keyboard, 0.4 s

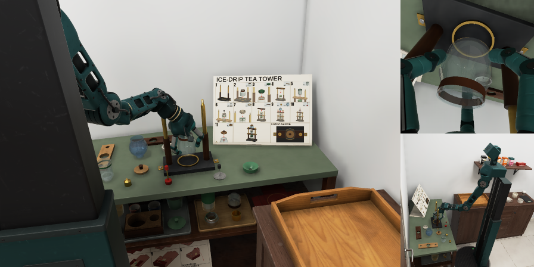R -99 640 1111, 5 94 33, -99 0 15, 68, tips 0 -42 152, 37 21 152, -36 21 152. Base. Camera 743, -3 47 88, 100 7 0

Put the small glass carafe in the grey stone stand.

> f15 w5 x15
